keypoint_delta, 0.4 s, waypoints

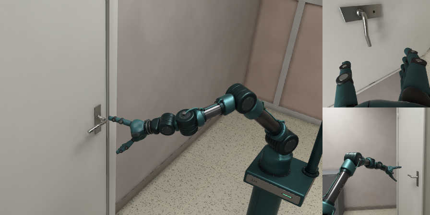R -127 1025 1455, -89 41 22, 35 90 -26, 126, tips 0 -77 145, 35 74 147, 12 74 147, -12 74 147, -35 74 147. Camera 2134, 4 51 86, 100 -7 0

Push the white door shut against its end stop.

done
